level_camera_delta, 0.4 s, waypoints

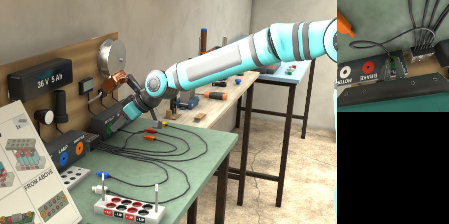R -150 541 1410, -65 71 26, -38 0 -93, 13. Camera 587, 1 33 95, 100 -3 0

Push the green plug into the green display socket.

R495501501501500501487
